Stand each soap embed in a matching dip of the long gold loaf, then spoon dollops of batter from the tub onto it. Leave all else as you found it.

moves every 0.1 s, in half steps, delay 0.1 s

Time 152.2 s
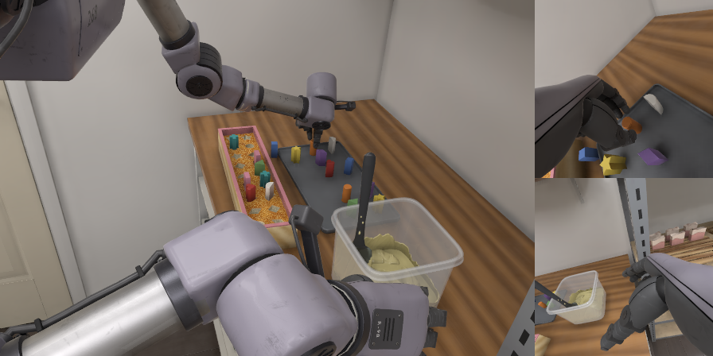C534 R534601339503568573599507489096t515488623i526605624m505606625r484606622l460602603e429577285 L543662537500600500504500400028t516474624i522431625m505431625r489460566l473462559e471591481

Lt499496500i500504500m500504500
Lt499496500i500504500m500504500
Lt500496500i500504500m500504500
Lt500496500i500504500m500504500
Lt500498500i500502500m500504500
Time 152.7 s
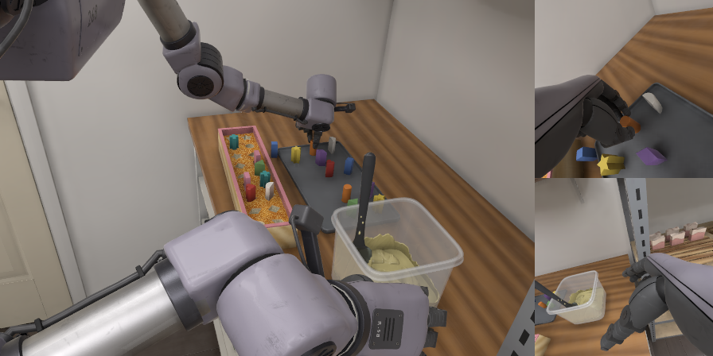C534 R534601339503568573599507489096t515488623i526605624m505606625r484606622l460602603e429577285 L543663537500600500504500400017t515469625i522437625m505437625r489460566l473462559e472591480

Lt500499500i500501500m500499500
L500498500t501494498i500502499m500501499
L500480500t501490497i500504499m500503499r500500497l500500498
L496456500t501488496i500506498m500505498
L482424499t501490497r500500497l500500497
L462404494m500506498r500500497
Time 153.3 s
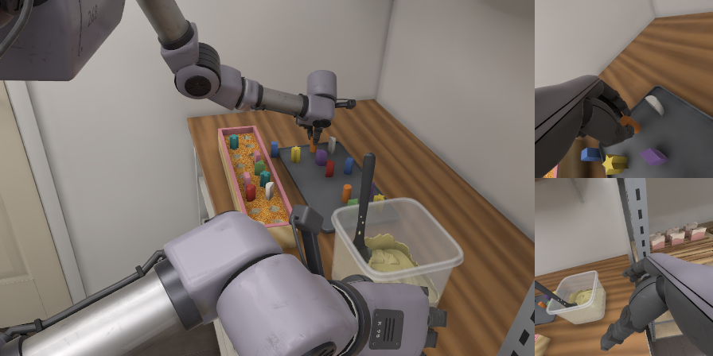C534 R534601339503568573599507489096t515488623i526605624m505606625r484606622l460602603e429577285 L543659537500600500504500400014t515467624i522437625m505438625r489460563l473462558e470591482

L429408486l500500498
L399428479m500505498r500500497l500500498
L379462474
L375484474t501490497r500499497l500499498
L377498474
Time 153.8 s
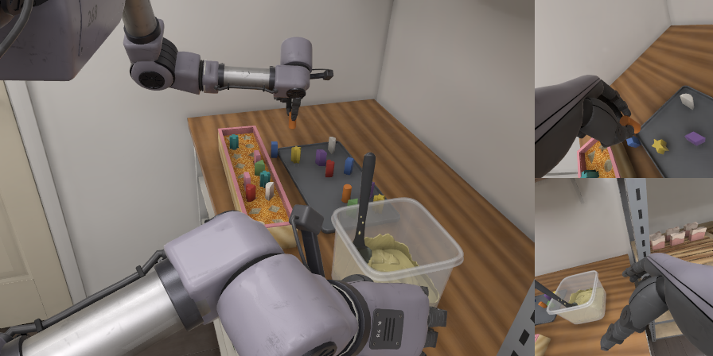C534 R534601339503568573599507489096t515488623i526605624m505606625r484606622l460602603e429577285 L524639533501600501504501400014t515467624i522438625m505438625r489460559l473462554e443590492

L383502476r500499498l500499498
L413510484
L440516489
L470514495r500499499l500499499
hold
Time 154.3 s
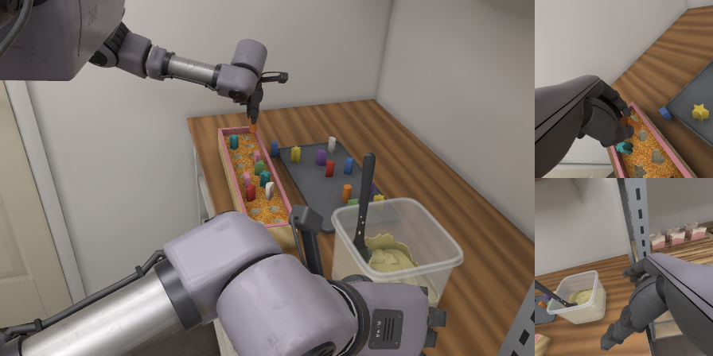C534 R534601339503568573599507489096t515488623i526605624m505606625r484606622l460602603e429577285 L499641528500600500504500400014t515467624i522438625m505438625r488458557l473461552e418581499

L500500500500498502500
hold
hold
L502512500502500500500
L502524500504500500500
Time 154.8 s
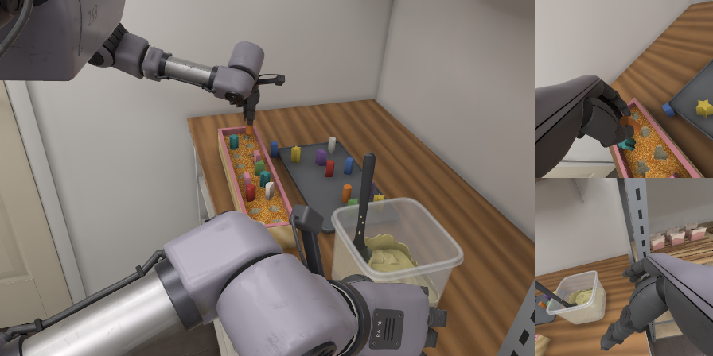C534 R534601339503568573599507489096t515488623i526605624m505606625r484606622l460602603e429577285 L497641528499600500505500400014t515467624i522438625m505438625r488457556l472460551e417581499

L502534498504500500500
L500536498
L500534500
L500526500
L500520500
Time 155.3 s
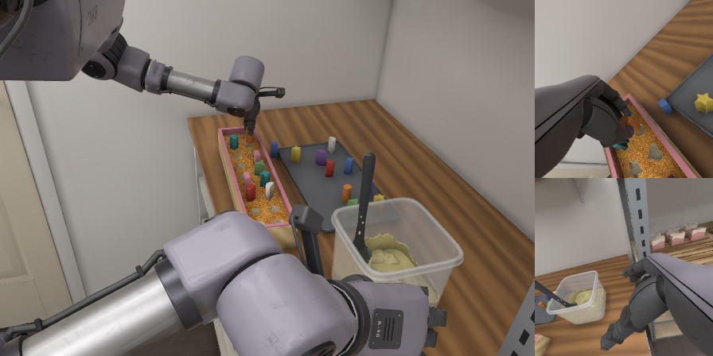C534 R534601339503568573599507489096t515488623i526605624m505606625r484606622l460602603e429577285 L498649528499600502505502400014t515467624i522438625m505438625r488457556l472460551e419586492

L500518500
L500516500
L500512500
hold
L500502500
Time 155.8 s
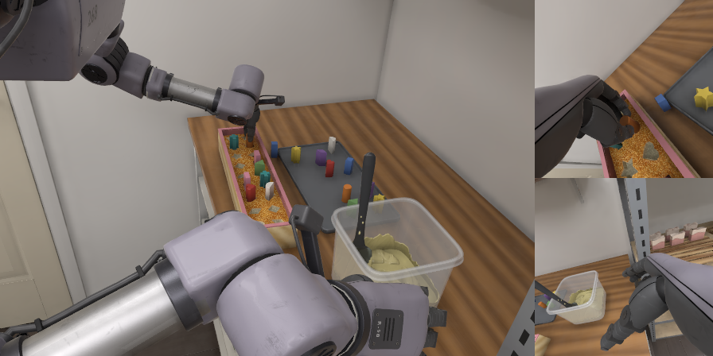C534 R534601339503568573599507489096t515488623i526605624m505606625r484606622l460602603e429577285 L498654528499600502505502400014t515467624i522438625m505438625r488457556l472460551e420588489

hold
hold
Lt501493498i500504499m500504498
Lt500498500i500502500m500501500
L500502500t500501500i500499500m500499500
hold
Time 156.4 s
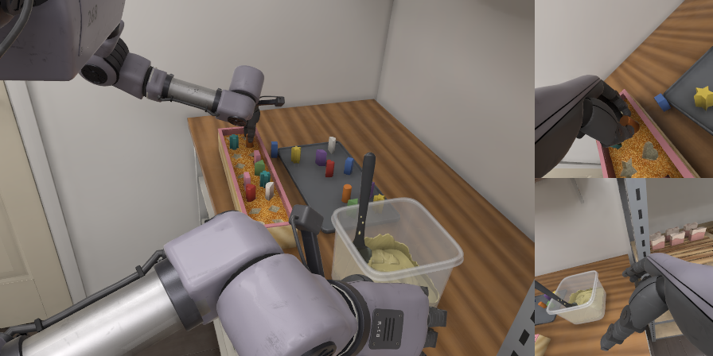C534 R534601339503568573599507489096t515488623i526605624m505606625r484606622l460602603e429577285 L498654528499600502505502400015t515468624i522438625m505438625r488457556l472460551e420588489

Li500499500m500499500
Lt500501500i500499500m500499500
Lt500503500i500497500m500497500
Lt500507500i501494500m500493500r500501503l500501502
Lm500494500r500502506l500501504
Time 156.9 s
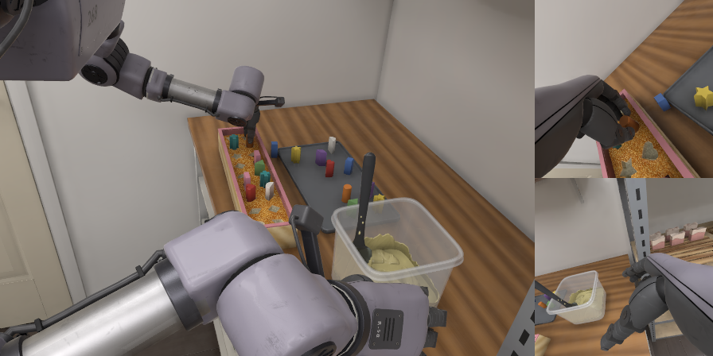C534 R534601339503568573599507489096t515488623i526605624m505606625r484606622l460602603e429577285 L498654528499600502505502400021t515471624i522435625m505435625r488457556l472460551e420588489

Lr500503507l501502505
Lr500501506l500501505
Lr500500504l500501504
hold
hold
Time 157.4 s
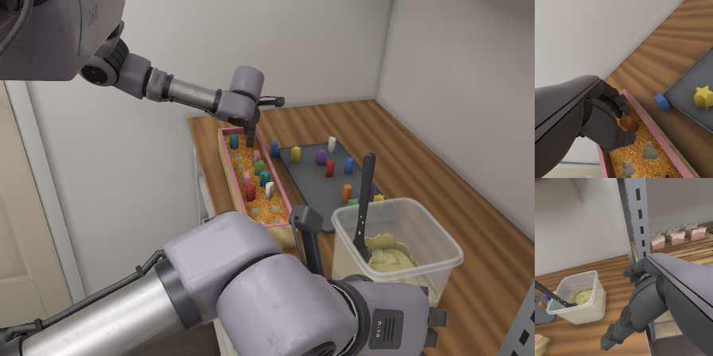C534 R534601339503568573599507489096t515488623i526605624m505606625r484606622l460602603e429577285 L498654528499600502505502400031t515476624i523430625m505430625r489460565l473462558e420588489

Lr500500501
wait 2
L500496500
L502490500
L508476500
L522462499
L556462499498498498500
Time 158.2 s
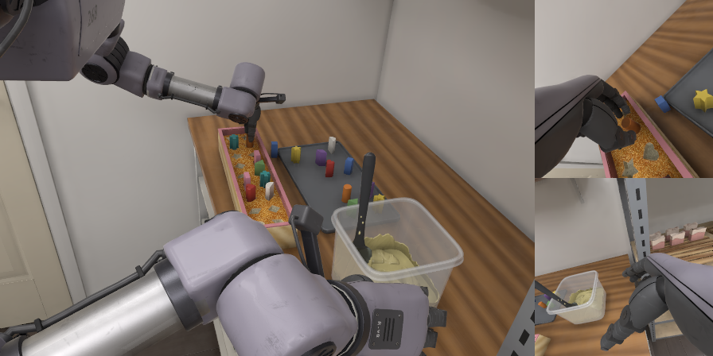C534 R534601339503568573599507489096t515488623i526605624m505606625r484606622l460602603e429577285 L499651528499600502505502400031t515476624i523430625m505430625r489460566l473463559e420587490

L586474496498494500500
L612490494498494500500
L616504494498494500500
L598530495498494500500
L574550496
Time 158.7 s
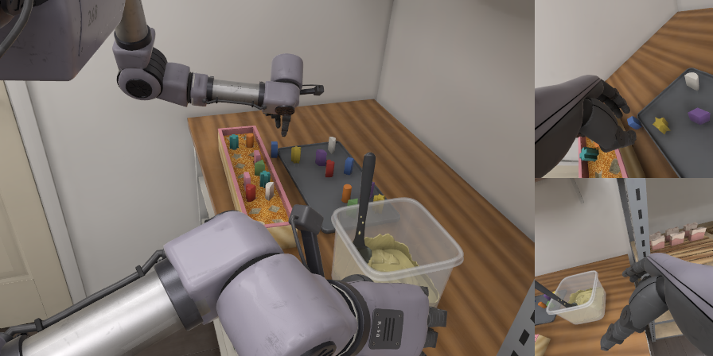C534 R534601339503568573599507489096t515488623i526605624m505606625r484606622l460602603e429578285 L523648527500600500510500400031t515476624i523430625m505430625r489460566l473463559e441594485

L538556496
L514546499
L500526502
hold
hold
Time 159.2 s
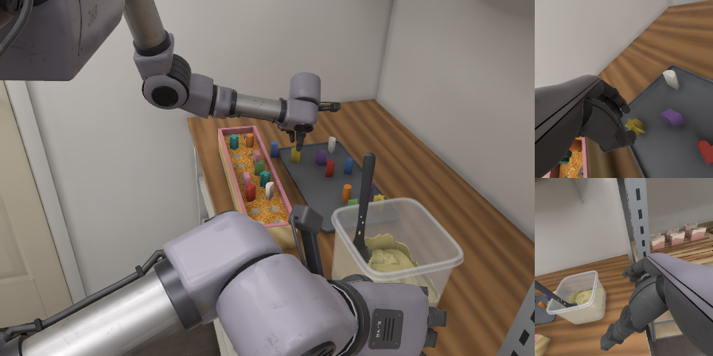C534 R534601339503568573599507489096t515488623i526605624m505606625r484606622l460602603e429577285 L530658526500600500511500401031t515476624i523430625m505430625r489460566l473463559e455595478

L498500500
L498502500t500499500i500501500m500501500
L500514502t500496500i500505500m500504500
L500524502498498498500m500504500
L500526500t500496500i500505500m500504500
L500520500t500496500i500505500m500504500
